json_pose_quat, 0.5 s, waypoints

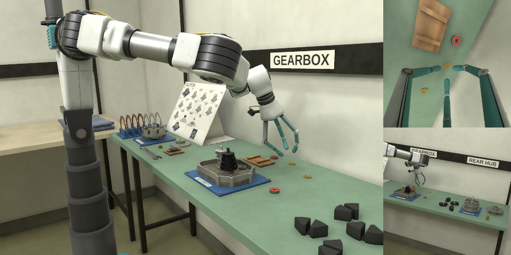R 673 -295 59, 40 -6 -92, 91 -14 40, 37, tips 0 -25 199, 21 12 200, -22 12 200. Base. Camera -119 -1145 416, 43 88 -22, 89 -45 -6
{"arm": {"position": [0.673, -0.295, 0.059], "rotation": [0.155, 0.744, 0.636, 0.134], "gripper": 0.037, "thumb": [0.000, -0.025, 0.199], "index": [0.021, 0.012, 0.200], "middle": [-0.022, 0.012, 0.200]}, "base": [0.000, 0.000, 0.000]}

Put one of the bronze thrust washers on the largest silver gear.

{"arm": {"position": [0.699, -0.296, 0.023], "rotation": [0.007, 0.760, 0.650, 0.007], "thumb": [0.000, -0.024, 0.200], "index": [0.021, 0.013, 0.200]}}
